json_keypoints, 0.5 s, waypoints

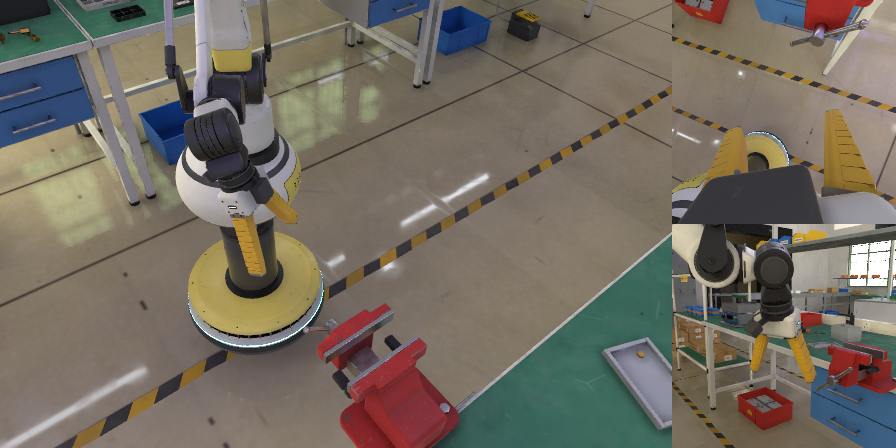R 212 -411 903, 34 -3 -94, -25 -97 -6, 111. Camera 401 -1038 1627, -8 70 -71, 99 14 2
{"arm": {"points": [171.1, -407.3, 1016.1, 228.4, -347.8, 907.2, 195.7, -474.4, 899.6]}}

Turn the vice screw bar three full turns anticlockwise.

{"arm": {"points": [286.6, -397.6, 1001.1, 403.5, -367.9, 936.9, 339.8, -477.5, 903.8]}}
